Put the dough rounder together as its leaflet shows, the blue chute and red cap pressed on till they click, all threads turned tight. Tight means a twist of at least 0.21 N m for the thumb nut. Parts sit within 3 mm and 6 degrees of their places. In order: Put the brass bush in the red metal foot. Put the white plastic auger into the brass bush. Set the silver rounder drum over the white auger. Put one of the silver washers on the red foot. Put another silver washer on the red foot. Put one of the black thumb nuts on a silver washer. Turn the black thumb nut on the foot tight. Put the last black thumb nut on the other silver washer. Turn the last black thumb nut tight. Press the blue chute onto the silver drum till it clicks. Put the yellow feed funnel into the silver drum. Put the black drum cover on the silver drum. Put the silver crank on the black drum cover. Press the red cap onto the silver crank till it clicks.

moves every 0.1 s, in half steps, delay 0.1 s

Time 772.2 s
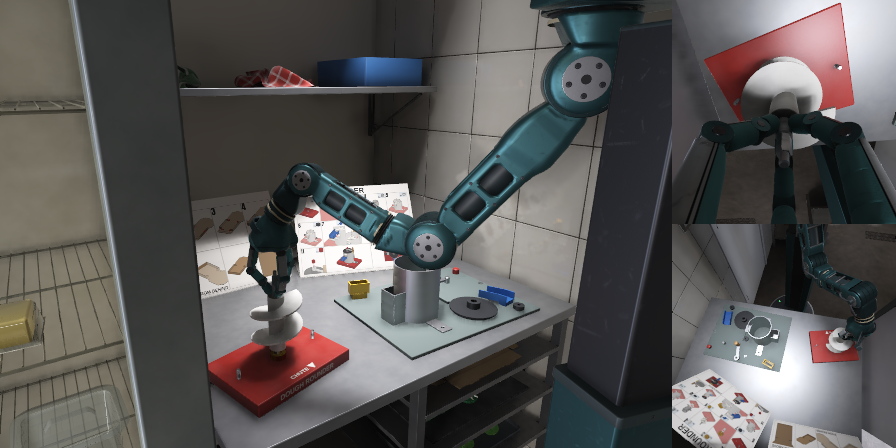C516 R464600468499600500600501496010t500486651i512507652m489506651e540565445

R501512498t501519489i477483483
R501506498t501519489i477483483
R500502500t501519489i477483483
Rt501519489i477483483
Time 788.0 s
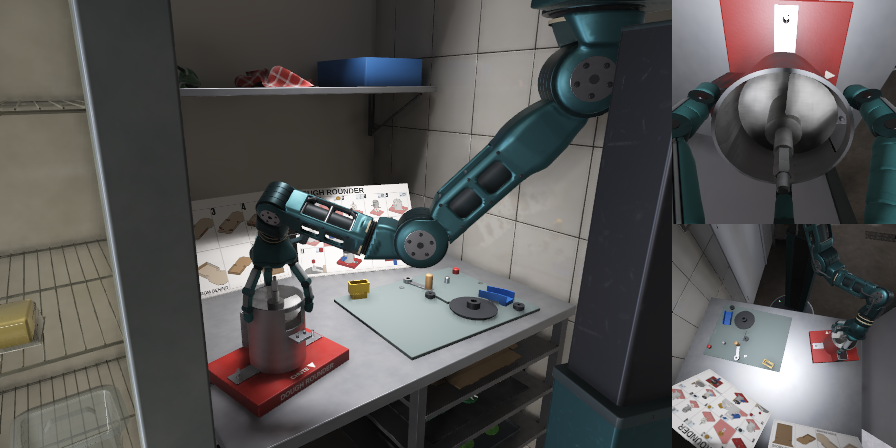C516 R464607468500600500533500406139t500420653i567538654m433538654e533561438

Rt500496499
Rt500496499
hold
R502496501t500506500i497498500m503498500
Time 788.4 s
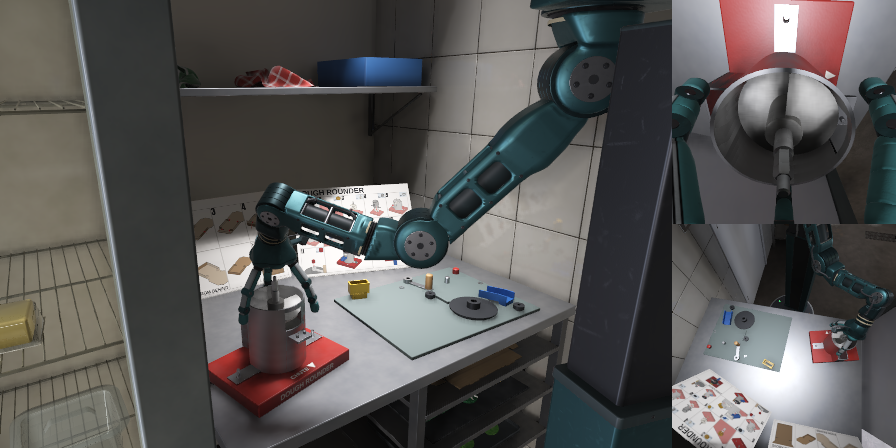C516 R464607468500600500533500406148t500415652i573542653m427542652e533561438

R500478500t500513500i492496500m508496500
R502460504498504499500t500512500i490494500m511494500
R510458522496516500500t500509500i491495500m510494500
R525466548491534499500t500506500i491495499m510494500
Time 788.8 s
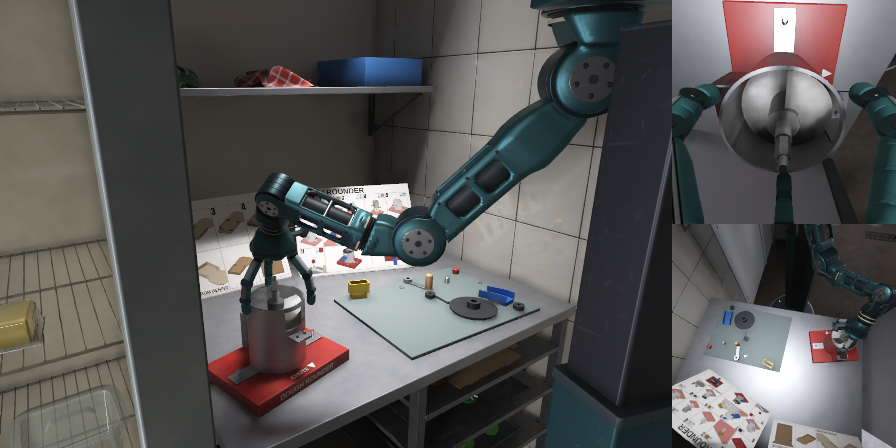C516 R464601469500600499528499404126t500429653i563536653m438536652e532560440

R541476579486556496500t500505500i491495499m499500500
R554482601483574497500t500504500i491495500
R562492610485584498500t500506500i490494500
R568502612490586497500t500507500i489494500
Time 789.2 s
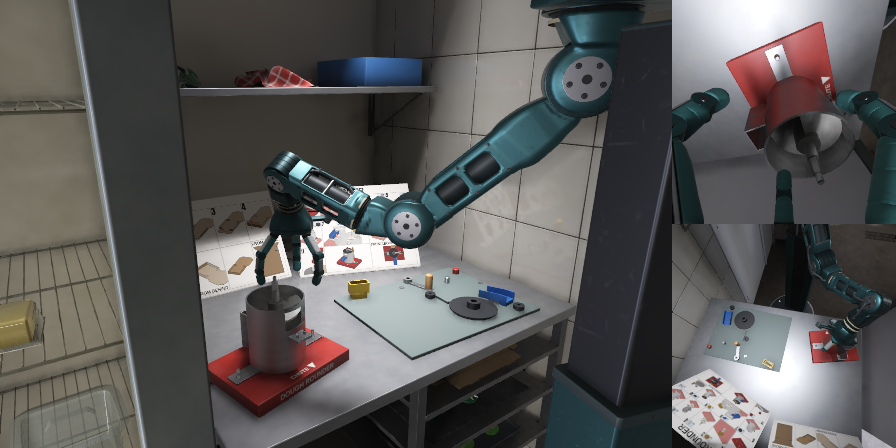C516 R475597489498599488478488403113t500436653i552530653m438536653e530555453

R573510610496586495500t500508500i490494500
R575518607499586495500t500507500i490494499
R579524604502584497500t500506500i490494494
R583528602503582499500t500505500i490494490
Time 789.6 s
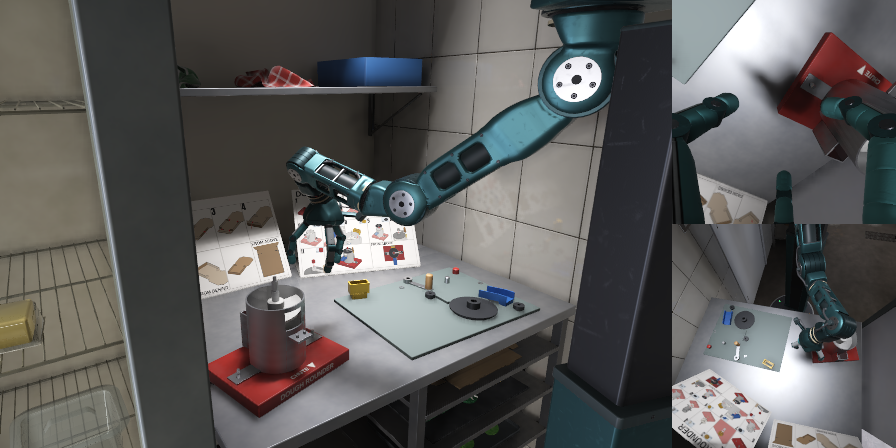C516 R491601512493599489424487436097t500445653i538522651m438536653e534549468

R585532599503582502500t500505500i489494486
R587532595505584503500t500505500i490494490
R587530588507586504500t500507500i491495494
R586526578508588507500t500511493i491495498
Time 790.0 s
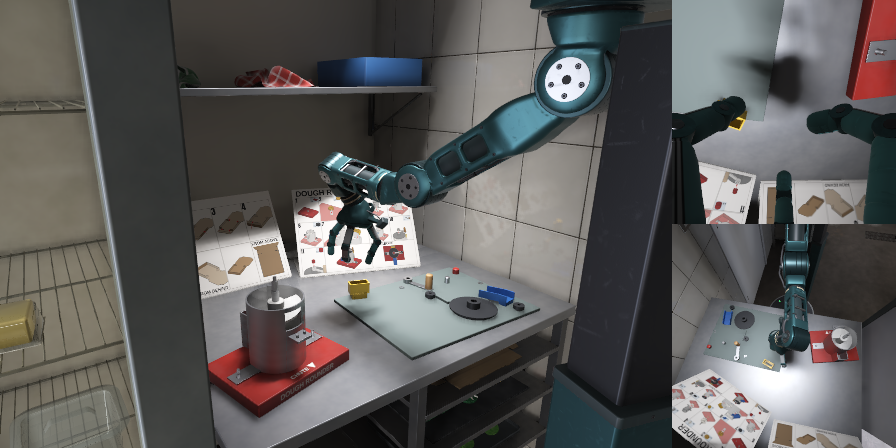C516 R510608533486599498401486493083t500452653i525514637m438536653e542544482

R583522572506588509500t500512489i495497499
R581518563506586509500t500511487i495497500
R578512557506588509500t500512490i496498500
R578510550505588508500
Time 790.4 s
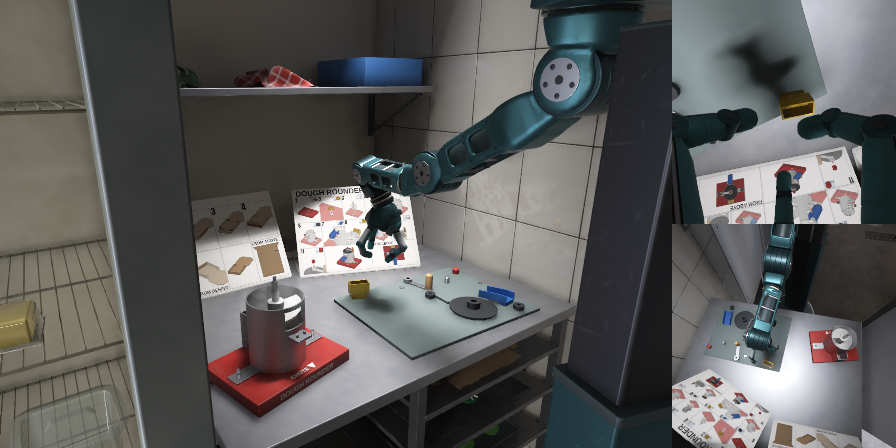C516 R527612547483598513418479554067t500468639i518511637m438536653e553541491

R576504544503588507500
R574498540501588505500
R572494535502588504500
R575492531501588503500t500501500
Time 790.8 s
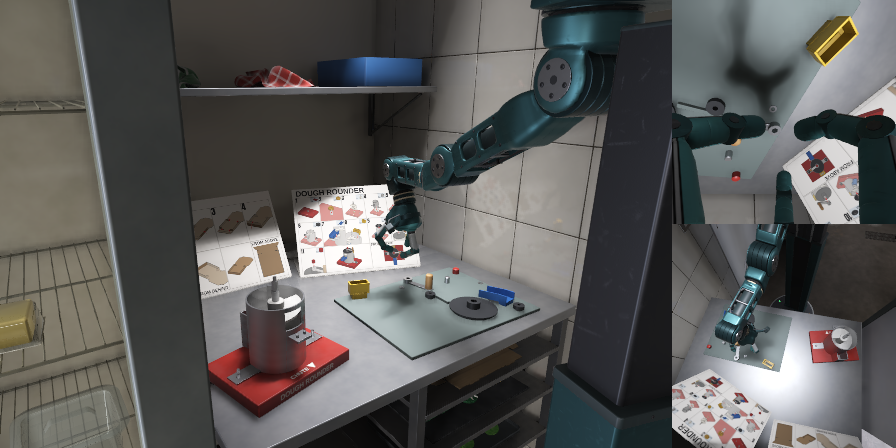C516 R543612556492597524469475592062t500473636i517510636m438536653e564539497

R574490529498588503500t500502500
R574488529498588503500
R575486527498588503500
R576482525498588503500
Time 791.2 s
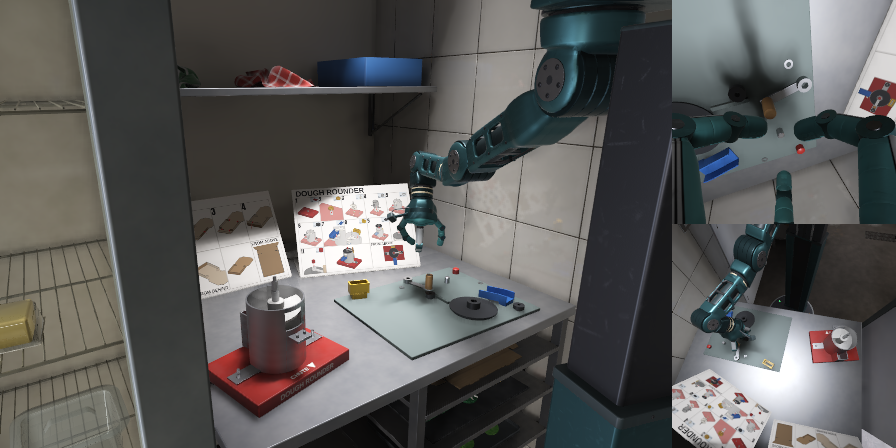C516 R560609562505597523533476592061t500474636i517510636m438536653e574537501

R574480524498588503500
R575480522498588503500
R575480522500588504500t500496504i498499499m504497501
R576478521499588506500t500498503i490494493m520489502
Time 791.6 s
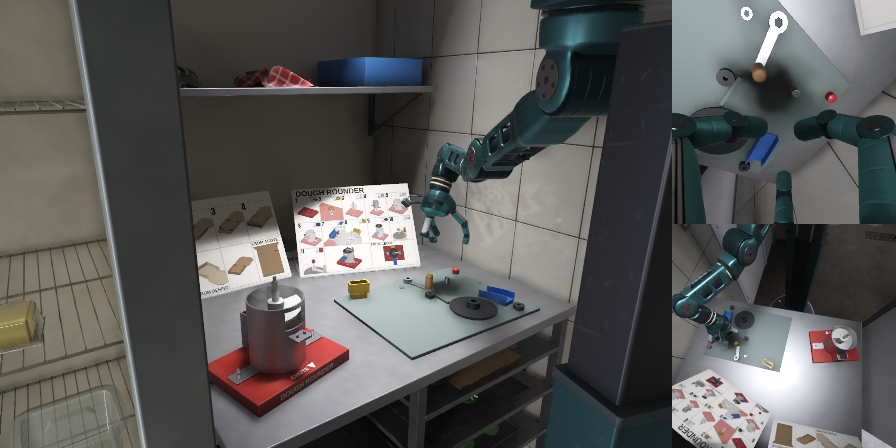C516 R576605567515598515583479552061t500474637i516509636m438536653e584537502

R575478520499588509500t500493501i500500501m503498500
R576476521501588510500t500502497i503502502m503498499
R576478518500586512500t500504497m503498498
R575476520501586514500m508496499
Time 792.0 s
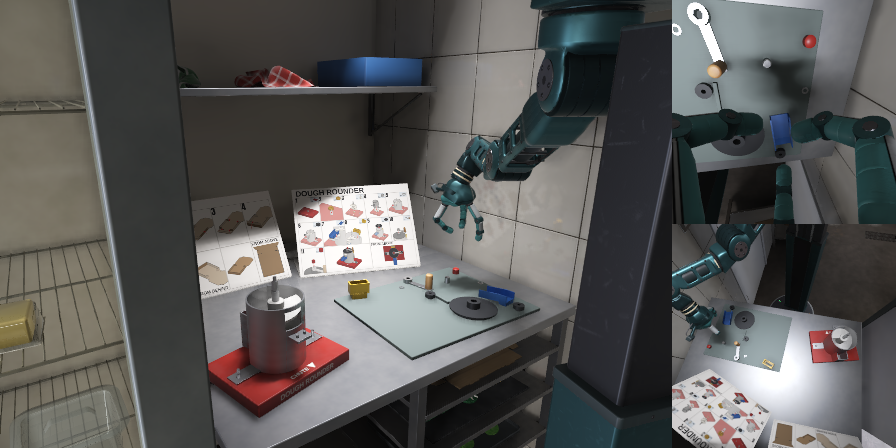C516 R592600571514599504599486491054t500473637i516509636m448530653e595538502

R568476518500580516500t500503500m510495500
R562480514501570514500t500502500m510494500
R543486510503548511500m510494497
R525492506502528508500m510494492
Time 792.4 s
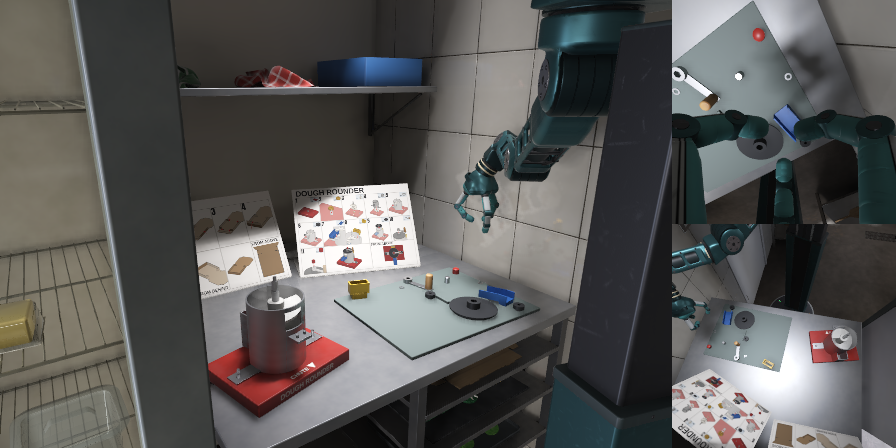C516 R605596574504600499583497444043t500476636i517510636m460523652e603539500

R517494506501520505500t500501500m510494487
R517494503500518504500m511494487
R509496501501510503500t500504500m510494492
Rt500504500m509495496
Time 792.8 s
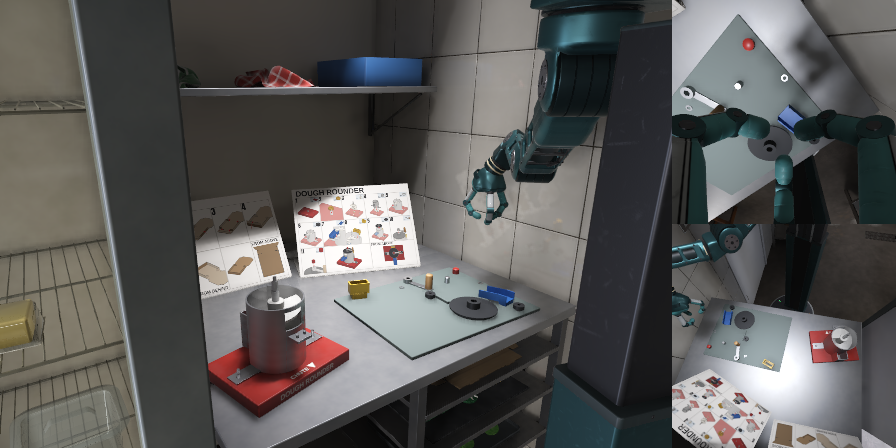C516 R608594575500600500575500434031t500478636i517510636m474515637e606539500

R500502500m509495499
Rm505497500
Rm504497500
Rt500504497i492496495m507496495
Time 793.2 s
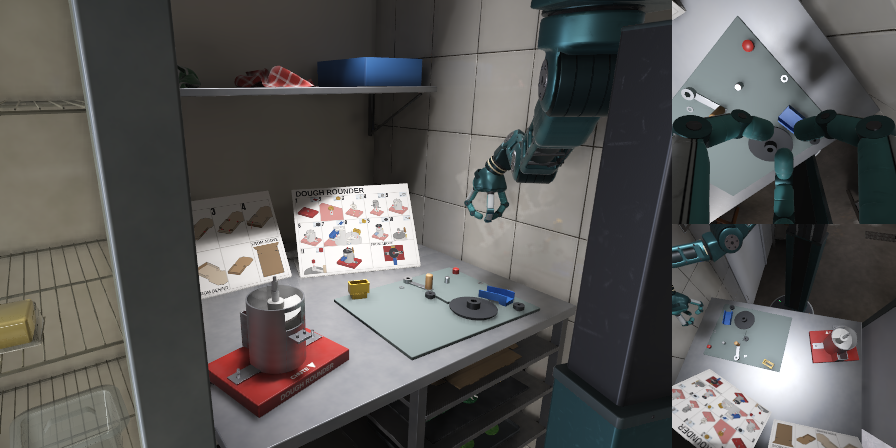C516 R608595575500600500575500434023t500481636i517510636m482511637e605539499

Rt500510493i485491489m514492489
Rt500499501i501501501m500500501
hold
hold
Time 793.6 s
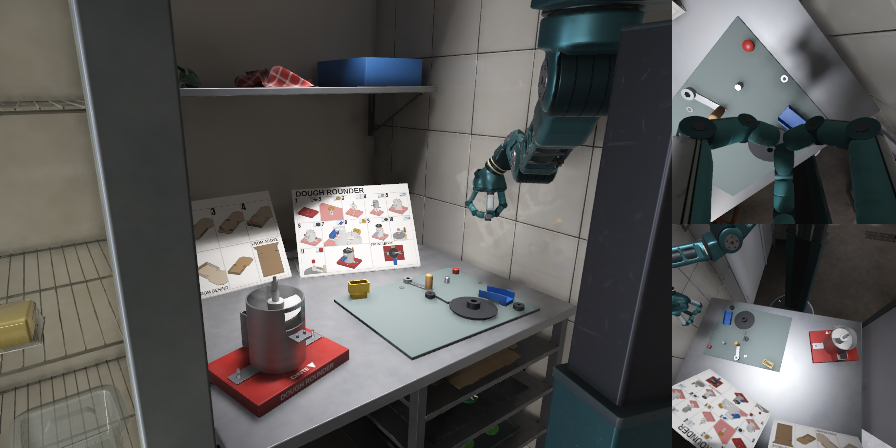C516 R608595575500600500575500434015t500483635i512507634m486508634e605539499

R500504500t500498501
R500512500e500512500
R500524500e500526500
R501534498e500538500
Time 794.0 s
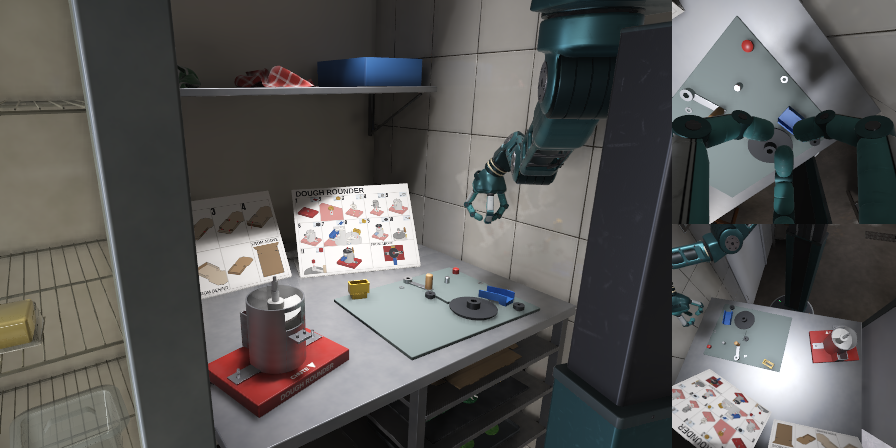C516 R608598575500600500575500434021t500481636i516509636m484509636e605541499

R500544500e500542500
R500554500e500544500
R500554500e500544500
R500546500e500544500
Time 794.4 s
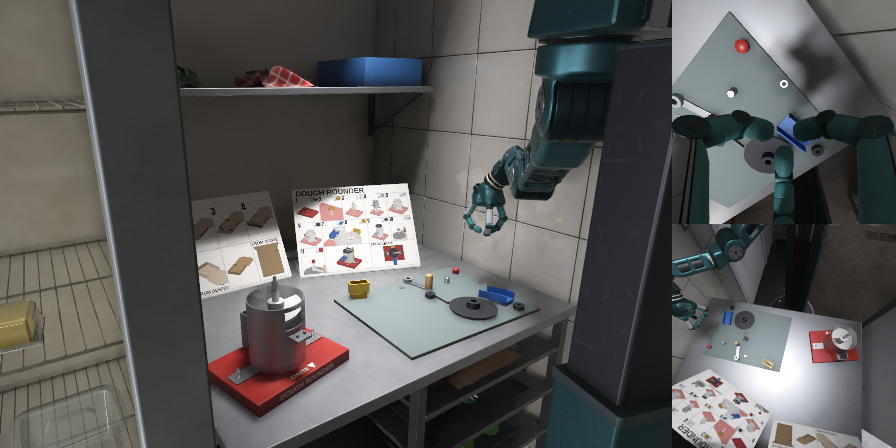C516 R608608575500600500575500434021t500481636i516509636m484509636e606551499

R500540500e500544500
R500540500e500544500
R500546500e500544500
R500546500e500544500
